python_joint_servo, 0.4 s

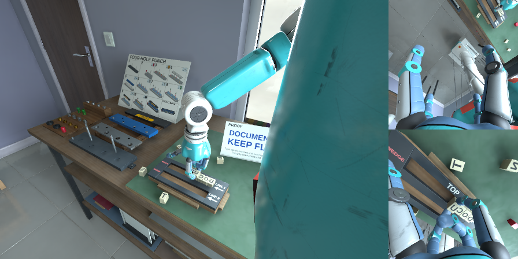R joints 21 68 -62 101 59 -58 -137, 312 -420 67, -1 0 -100, -100 3 1, 73, tips 0 -104 100, 16 0 125, 0 -17 79, -16 0 124. L joints 103 16 -68 89 -78 95 4, 348 -67 477, 0 0 -100, 0 -100 0, 126, tips 0 73 123, 73 0 123, 0 -73 123, -73 0 123. Torso joints 650. Base. Head -60 32. Camera 121 -78 466, 42 -73 -53, -87 -50 0
right.servo_j([0.374, 1.188, -1.077, 1.758, 1.029, -1.015, -2.398])
right.gripper.move(0.073)
right.move_thumb(0.000, -0.104, 0.100)
right.move_index(0.016, 0.000, 0.125)
right.move_middle(0.000, -0.017, 0.079)
right.move_ring(-0.016, 0.000, 0.124)
left.servo_j([1.804, 0.287, -1.181, 1.545, -1.353, 1.653, 0.075])
left.gripper.move(0.126)
left.move_thumb(0.000, 0.073, 0.123)
left.move_index(0.073, 0.000, 0.123)
left.move_middle(0.000, -0.073, 0.123)
left.move_ring(-0.073, 0.000, 0.123)
torso.move(0.650)
base.move(0.000, 0.000, 0.000)
head.move(-1.048, 0.560)

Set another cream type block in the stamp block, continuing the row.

right.servo_j([0.367, 1.177, -1.083, 1.744, 1.018, -1.002, -2.398])
right.move_thumb(0.000, -0.104, 0.101)
right.move_index(0.009, 0.000, 0.122)
right.move_middle(0.000, -0.017, 0.080)
right.move_ring(-0.009, 0.000, 0.121)
